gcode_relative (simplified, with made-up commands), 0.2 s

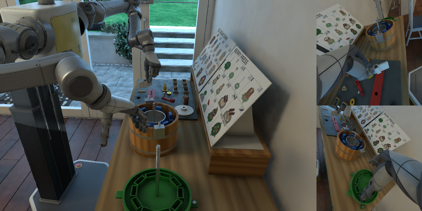R 461 -408 1057, 0 0 -100, 68 73 0, 104, tips 9 -10 133, 25 112 135, 6 113 135, -11 113 131. L 435 193 969, -13 -12 -98, -68 73 0, 0, tips 17 -41 134, 18 -58 135, 7 -48 68, -11 -47 60. Base. Camera 637 -931 1463, -11 86 -50, 99 14 2

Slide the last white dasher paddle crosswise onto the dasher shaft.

T2 G91 G1 X15.8 Y-49.0 Z19.3 A0.1 B0.1 C-4.4 S0.0
